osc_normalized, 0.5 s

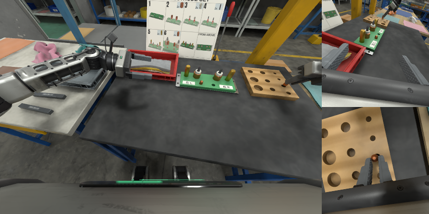R 481 -585 879, 46 -8 -89, -18 -98 0, 14. L 504 51 938, 7 -98 -21, -100 -7 0, 110. Base. Head 0 55. Camera 112 0 1206, 57 0 -82, 0 -100 0

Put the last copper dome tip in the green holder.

[-0.046, 0.449, 0.060, 0.000, 0.000, 0.000, 0.85, 0.000, 0.000, 0.000, 0.000, 0.000, 0.000, -1.00, 0.000, 0.000, 0.000, 0.000, 0.000]
